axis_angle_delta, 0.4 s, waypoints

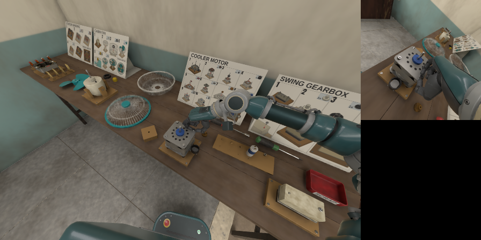R 453 22 115, -6 12 -99, 10 99 11, 5, tips 18 32 106, 18 62 108, 6 42 70, -10 41 62, -22 40 55. Base. Camera 129 13 562, 63 13 -76, 20 -98 0

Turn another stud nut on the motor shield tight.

position: 0.0 0.1 0.0; rotation: 0.07 -0.12 0.99 45.5; gripper: 0.5; thumb: 0.0 0.0 0.0; index: 0.0 0.0 0.0; middle: 0.0 0.1 0.3; ring: 0.0 0.0 0.4; little: 0.1 -0.1 0.3
base: 0.0 0.0 0.0
